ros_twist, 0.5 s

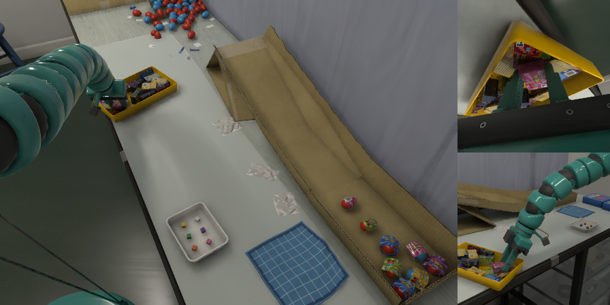R 423 492 30, 20 42 -88, -90 43 0, 31. Camera 349 -479 732, 31 62 -72, 89 -45 -1

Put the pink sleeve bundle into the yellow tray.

twist: {linear: {x: 0.000, y: 0.000, z: -0.003}, angular: {x: 0.01, y: 0.00, z: 0.00}}
gripper: {position: 0.046}
